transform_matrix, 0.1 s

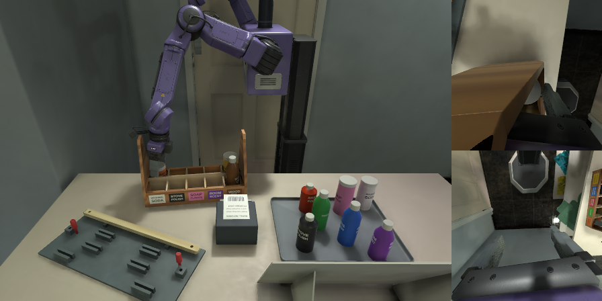R 345 -48 421, 0 0 -100, -13 99 0, 94. L 462 436 92, 15 -2 -99, -14 -99 0, 67. Base. Camera 206 1292 640, 1 -87 -49, -100 -1 -1
right matrix: -0.991 -0.134 0.003 0.345 -0.134 0.991 0.003 -0.048 -0.004 0.003 -1.000 0.421; gripper: 0.094
left matrix: 0.979 -0.143 0.146 0.462 -0.141 -0.990 -0.025 0.436 0.148 0.004 -0.989 0.092; gripper: 0.067
base: 0.000 0.000 0.000

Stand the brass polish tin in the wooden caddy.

right matrix: -0.991 -0.134 0.003 0.345 -0.134 0.991 0.003 -0.048 -0.004 0.002 -1.000 0.421
left matrix: 0.979 -0.144 0.146 0.461 -0.142 -0.990 -0.025 0.436 0.148 0.004 -0.989 0.105
